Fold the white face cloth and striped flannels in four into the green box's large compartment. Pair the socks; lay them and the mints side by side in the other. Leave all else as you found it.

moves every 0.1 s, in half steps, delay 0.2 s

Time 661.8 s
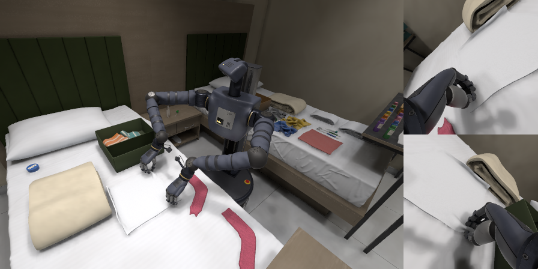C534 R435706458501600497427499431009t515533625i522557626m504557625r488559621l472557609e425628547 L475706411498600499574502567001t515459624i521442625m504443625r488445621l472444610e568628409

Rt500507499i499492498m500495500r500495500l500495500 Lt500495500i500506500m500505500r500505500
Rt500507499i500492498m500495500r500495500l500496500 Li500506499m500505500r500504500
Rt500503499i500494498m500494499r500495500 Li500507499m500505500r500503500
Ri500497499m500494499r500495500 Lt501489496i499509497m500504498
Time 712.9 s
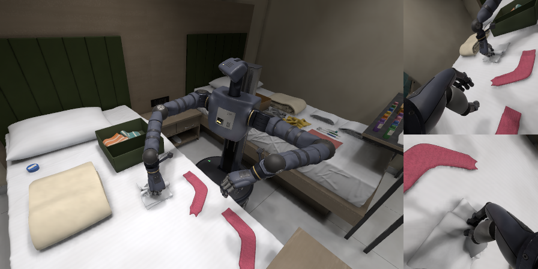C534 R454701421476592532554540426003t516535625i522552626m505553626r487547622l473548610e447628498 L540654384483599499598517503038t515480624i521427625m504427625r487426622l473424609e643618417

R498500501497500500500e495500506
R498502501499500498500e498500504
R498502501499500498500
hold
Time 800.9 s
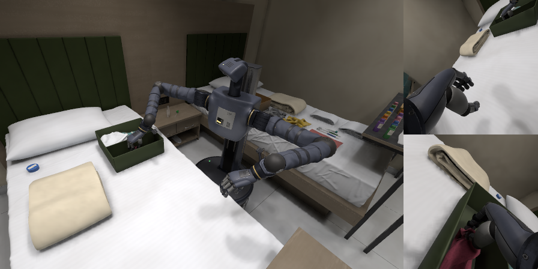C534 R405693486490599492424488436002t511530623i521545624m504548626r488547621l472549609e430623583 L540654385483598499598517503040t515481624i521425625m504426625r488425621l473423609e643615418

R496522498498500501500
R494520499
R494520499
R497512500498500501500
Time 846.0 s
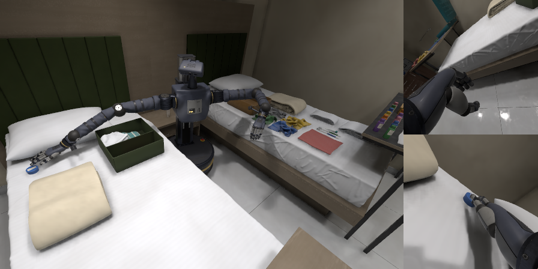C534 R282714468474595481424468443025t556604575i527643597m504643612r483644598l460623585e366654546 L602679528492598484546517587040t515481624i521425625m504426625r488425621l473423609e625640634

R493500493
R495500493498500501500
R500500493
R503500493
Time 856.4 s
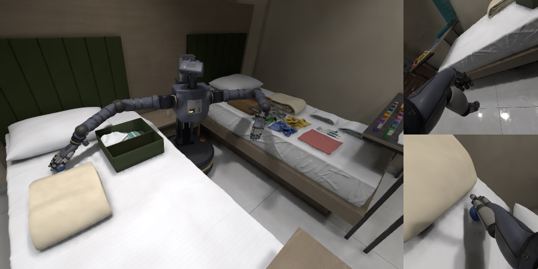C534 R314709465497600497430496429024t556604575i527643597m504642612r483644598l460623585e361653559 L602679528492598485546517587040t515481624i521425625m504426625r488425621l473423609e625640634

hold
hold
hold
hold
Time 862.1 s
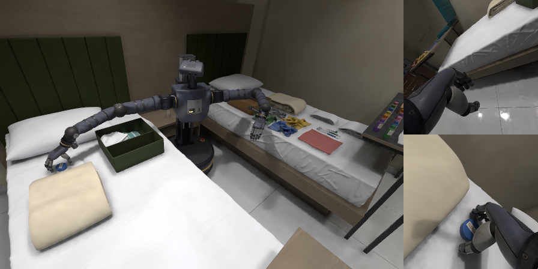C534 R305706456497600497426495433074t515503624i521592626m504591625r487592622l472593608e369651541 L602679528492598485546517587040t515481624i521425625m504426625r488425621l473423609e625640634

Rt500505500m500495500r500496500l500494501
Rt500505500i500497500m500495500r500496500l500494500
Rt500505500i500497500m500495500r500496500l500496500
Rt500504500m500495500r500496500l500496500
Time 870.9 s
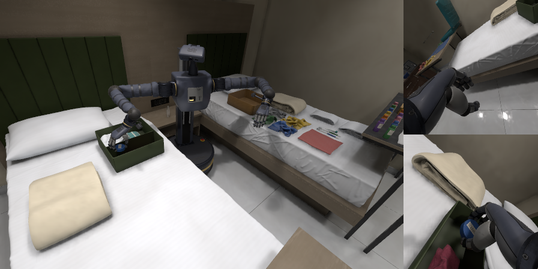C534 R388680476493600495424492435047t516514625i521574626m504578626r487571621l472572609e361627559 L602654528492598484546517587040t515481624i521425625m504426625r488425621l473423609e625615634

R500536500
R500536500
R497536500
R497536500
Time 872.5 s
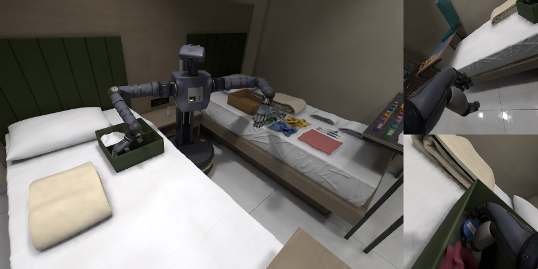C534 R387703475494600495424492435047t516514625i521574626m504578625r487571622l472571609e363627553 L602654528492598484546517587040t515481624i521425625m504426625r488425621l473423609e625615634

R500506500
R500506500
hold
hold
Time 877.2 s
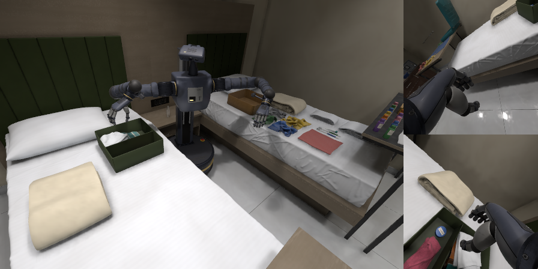C534 R390642491492599491431487429061t515509624i521584626m504585625r487585622l472587610e359630566 L602654528492598485546517587040t515481624i521425625m504426625r488425621l473423609e625615634

R505466531500494500500
R503466532500494500500e496490512
R503466532498494501500e495478521
R502468530498494501500e495476523
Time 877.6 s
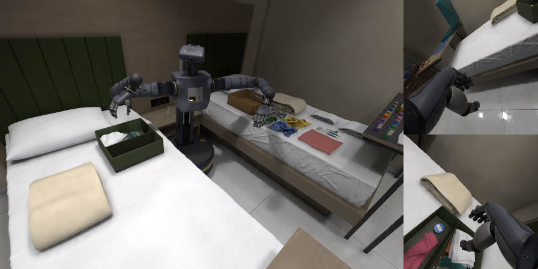C534 R391634499491599490434487426061t515509624i521584626m504585625r487585622l472587610e359631567 L602654528492598485546517587040t515481624i521425625m504426625r488425621l473423609e625615634

R501480519e499482513
Re501490504
R500500500
hold
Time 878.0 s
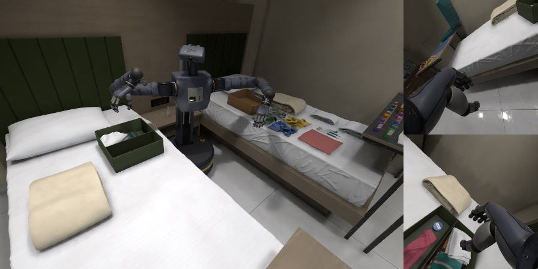C534 R391628504491599489437486424061t515509624i521584626m504585625r487585622l472587610e358626572 L602654528492598484546517587040t515481624i521425625m504426625r488425621l473423609e625615634

R503498500t500496500i500504500m500504500r500505500l501502499 Lt500504500i500496500m500496500r500496500l500496500
R521496495500496500500t500487500i500513500m500513500r500513500l500509497 Lt500512500i500488500m500488500r500487500l500488500
R540494491500490500500t500480499i500520499m500520500r500519500l500515494e505480472 Lt500520500i500480500m500480500r500480500l499481497e500502500
R549492490501488502500t500483498i500516498m500517499r500514500e508474470 Lt500525499i500479500m500476500r500478500l499480493
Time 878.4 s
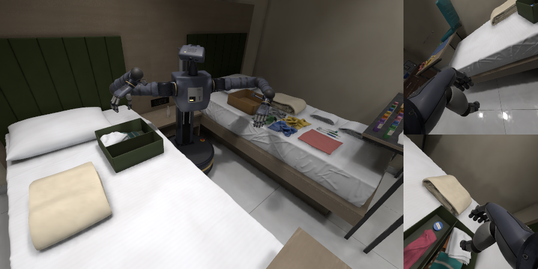C534 R391628504491599489437486424062t515509624i521585626m504585625r487586622l472587609e358626572 L602654528492598484546517587042t515481624i521425625m504425625r488425621l473422609e625615634

R550492491500488500500m500510499r500508500l500509495e509476467 Lt500521498i500481498m500480500r500480500l500488495
R549490490500488500500t500497499r500504500e512478465 Ll500492496
R548490488502488499500i500503499m500501500e512476465 Lt500505499i500494499m500495500l500494497
R545494490502490499500e511482468
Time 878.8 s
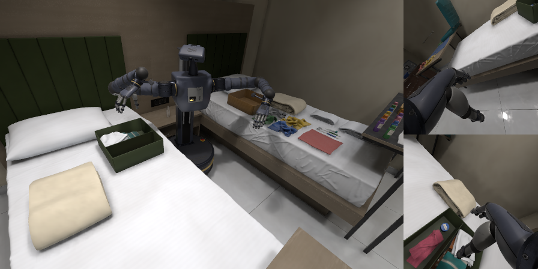C534 R402626502492599488444486418096t515488623i521602625m504606625r487605622l473602603e359622565 L602654528492598484546517587096t515509623i521398625m504397626r488396622l472400605e625615634

R539494492500492500500e509484474
R534494493500492500500e508486477
R533494494499492498500e509484481
R528496495499494498500e509474491
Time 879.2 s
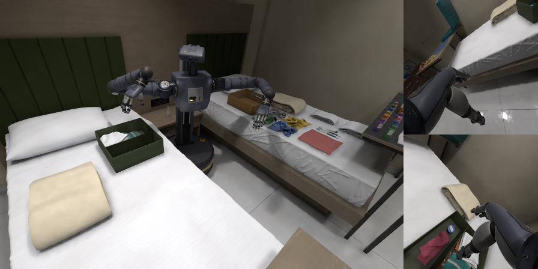C534 R411625500492599488450486414096t515488623i521604625m504607625r487607622l473602604e362617557 L602654528492598485546517587096t515512623i521394624m504394626r488393622l472396602e625616634

R527494496500494500500
R533492494500492500500
R543492492500490500500
R549492490500488500500
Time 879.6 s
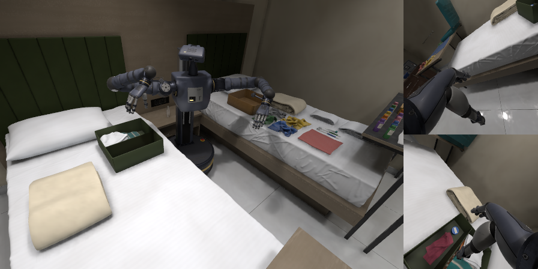C534 R417624499493599488454486412096t515488623i521604625m504607625r487607622l473602604e363611556 L602654527492598485546517587096t515512623i521394624m504394626r488393622l472396602e625616634

R551490489499488498500
R549490490499488498500
R549492490500488497500
R537494493500492497500
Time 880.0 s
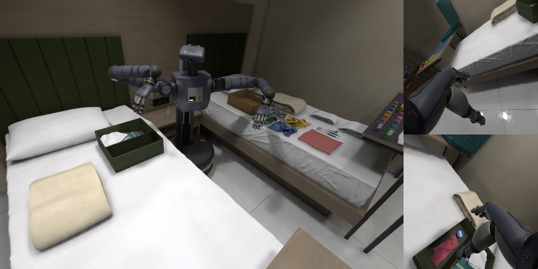C534 R427622496493599487461486409096t515488623i521604625m504607625r487607622l473602603e367594558 L602654528492598485546517587096t515512623i521394624m504394626r488393622l472396602e625616634

hold
R502498499
hold
hold
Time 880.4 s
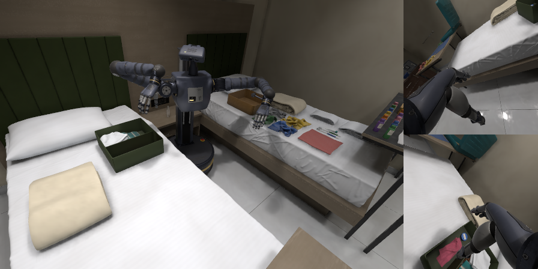C534 R435621495495599487467486407096t515488623i521604625m504607625r487607622l473602603e372586558 L603654528492598485546517587096t515512623i521394624m504394626r488393622l472396602e625616634

Rl499502499
hold
hold
hold
hold
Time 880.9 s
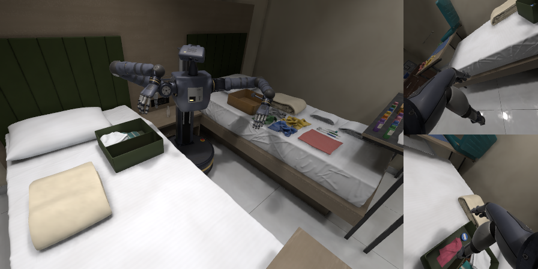C534 R435621495495599487466486407096t515488623i521604625m504607625r487607622l472603603e372586558 L602654528492598484546517587096t515512623i521394624m504394626r488393622l472396602e625616634

hold
hold
hold
hold
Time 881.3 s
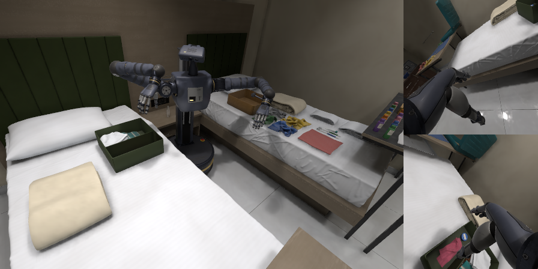C534 R435621495495599487466486407096t515488623i521604625m504607625r487607622l472604602e372586558 L602654528492598485546517587096t515512623i521394624m504394626r488393622l472396602e625616634

hold
hold
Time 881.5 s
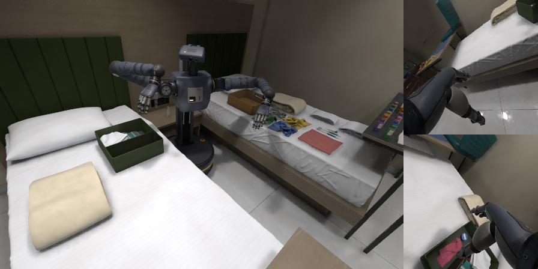C534 R435621495495599487466486407096t515488623i521604625m504607625r487607622l472604602e371586558 L602654528492598485546517587096t515512623i521394624m504394626r488393622l472396602e625616634

hold
hold
hold
hold
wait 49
done
